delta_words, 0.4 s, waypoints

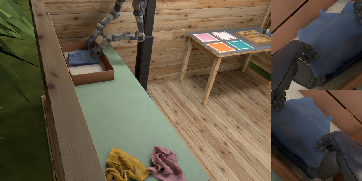R -374 1093 2254, 4 99 -10, -80 -3 -60, 50, tips 15 14 124, 21 79 125, 4 81 125, -13 79 122, -28 81 109. L -305 1091 2083, -4 99 9, 97 2 22, 50, tips 15 -14 125, 21 -79 126, 4 -80 125, -13 -79 122, -27 -82 109. Base. Camera 1165, 5 58 82, 100 -9 0

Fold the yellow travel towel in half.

R right 1 up 49 away 3 tipaway 0 open 1t500500500i500500500m500499500r500500500l500500500 L right 3 up 50 near 7 tipleft 1t500500500i500500500m500500500r500500500l500500500 B500500500
